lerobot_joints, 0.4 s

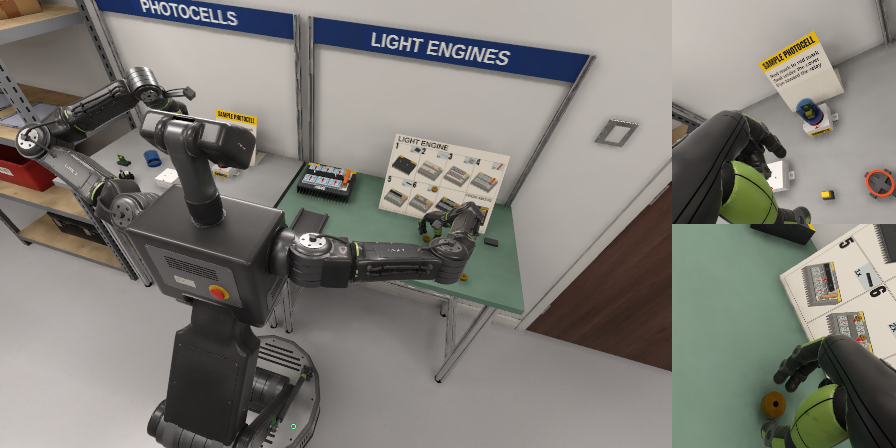R joints 76 70 -90 58 128 -58 -68, 508 -507 30, 0 1 -100, 74 67 1, 38, tips 15 21 124, 24 73 125, 6 73 125, -10 41 66, -22 39 59. L joints 144 74 -104 123 89 -98 63, 379 331 334, 0 0 -100, -95 -32 1, 36, tips 15 -12 124, 15 -82 125, 6 -43 74, -10 -40 66, -22 -39 59. Torso joints 424. Base. Camera -374 -373 870, 69 17 -70, 29 -96 5
{"right_j1.pos": 76.4, "right_j2.pos": 69.9, "right_j3.pos": -90.1, "right_j4.pos": 58.2, "right_j5.pos": 128.4, "right_j6.pos": -58.1, "right_j7.pos": -68.3, "right_grip.pos": 39, "right_thumb_x.pos": 15.1, "right_thumb_y.pos": 20.6, "right_thumb_z.pos": 124.4, "right_index_x.pos": 23.7, "right_index_y.pos": 73.5, "right_index_z.pos": 125.3, "right_middle_x.pos": 6.2, "right_middle_y.pos": 73.1, "right_middle_z.pos": 125.0, "right_ring_x.pos": -10.1, "right_ring_y.pos": 40.5, "right_ring_z.pos": 65.5, "right_little_x.pos": -21.7, "right_little_y.pos": 38.9, "right_little_z.pos": 59.2, "left_j1.pos": 143.8, "left_j2.pos": 74.0, "left_j3.pos": -104.1, "left_j4.pos": 122.9, "left_j5.pos": 89.0, "left_j6.pos": -98.5, "left_j7.pos": 62.8, "left_grip.pos": 37, "left_thumb_x.pos": 14.7, "left_thumb_y.pos": -11.6, "left_thumb_z.pos": 124.3, "left_index_x.pos": 14.9, "left_index_y.pos": -81.6, "left_index_z.pos": 125.5, "left_middle_x.pos": 6.2, "left_middle_y.pos": -43.5, "left_middle_z.pos": 74.0, "left_ring_x.pos": -9.9, "left_ring_y.pos": -39.8, "left_ring_z.pos": 65.8, "left_little_x.pos": -21.5, "left_little_y.pos": -38.8, "left_little_z.pos": 59.5, "t1.pos": 424.4, "forward.pos": 0.0, "left.pos": 0.0, "turn_left.pos": 0.0}

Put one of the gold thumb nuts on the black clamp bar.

{"right_j1.pos": 74.3, "right_j2.pos": 68.7, "right_j3.pos": -91.2, "right_j4.pos": 56.6, "right_j5.pos": 130.8, "right_j6.pos": -55.8, "right_j7.pos": -71.3, "right_grip.pos": 39, "right_thumb_x.pos": 14.9, "right_thumb_y.pos": 20.8, "right_thumb_z.pos": 124.4, "right_index_x.pos": 23.7, "right_index_y.pos": 73.6, "right_index_z.pos": 125.3, "right_middle_x.pos": 6.2, "right_middle_y.pos": 73.8, "right_middle_z.pos": 125.0, "right_ring_x.pos": -10.1, "right_ring_y.pos": 40.6, "right_ring_z.pos": 65.1, "right_little_x.pos": -21.6, "right_little_y.pos": 39.3, "right_little_z.pos": 59.0, "left_j1.pos": 143.7, "left_j2.pos": 74.1, "left_j3.pos": -104.3, "left_j4.pos": 123.1, "left_j5.pos": 88.8, "left_j6.pos": -98.3, "left_j7.pos": 63.0, "left_grip.pos": 38, "left_thumb_x.pos": 14.8, "left_thumb_y.pos": -11.6, "left_thumb_z.pos": 124.3, "left_index_x.pos": 15.0, "left_index_y.pos": -81.4, "left_index_z.pos": 125.5, "left_middle_x.pos": 6.2, "left_middle_y.pos": -43.9, "left_middle_z.pos": 74.2, "left_ring_x.pos": -9.9, "left_ring_y.pos": -39.8, "left_ring_z.pos": 65.7, "left_little_x.pos": -21.3, "left_little_y.pos": -38.8, "left_little_z.pos": 59.6, "t1.pos": 426.2, "forward.pos": 0.0, "left.pos": 0.0, "turn_left.pos": 0.0}
